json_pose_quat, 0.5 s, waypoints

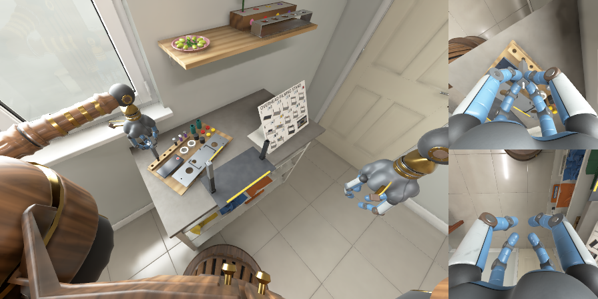R 426 -408 249, 0 0 -100, 100 2 0, 38, tips 0 -29 179, 28 0 179, 0 29 178, -28 0 179. L 544 493 171, 0 0 -100, 41 91 0, 14, tips 0 17 177, 17 0 178, 0 -17 177, -17 0 178. Base. Camera 108 16 806, 60 13 -79, 21 -98 0
{"right": {"position": [0.426, -0.408, 0.249], "rotation": [0.001, 0.700, 0.714, 0.000], "gripper": 0.038, "thumb": [0.000, -0.029, 0.179], "index": [0.028, 0.000, 0.179], "middle": [0.000, 0.029, 0.178], "ring": [-0.028, 0.000, 0.179]}, "left": {"position": [0.544, 0.493, 0.171], "rotation": [0.001, -0.209, -0.978, -0.002], "gripper": 0.014, "thumb": [0.000, 0.017, 0.177], "index": [0.017, 0.000, 0.178], "middle": [0.000, -0.017, 0.177], "ring": [-0.017, 0.000, 0.178]}, "base": [0.000, 0.000, 0.000]}

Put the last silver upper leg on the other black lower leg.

{"right": {"position": [0.426, -0.409, 0.249], "index": [0.029, 0.000, 0.178], "middle": [0.000, 0.028, 0.178], "ring": [-0.028, 0.000, 0.178]}, "left": {"position": [0.590, 0.318, 0.222], "rotation": [-0.001, -0.249, -0.969, 0.000], "gripper": 0.001, "thumb": [0.000, -0.004, 0.164], "index": [-0.013, 0.000, 0.157], "middle": [0.000, 0.014, 0.156], "ring": [0.014, 0.000, 0.156]}}
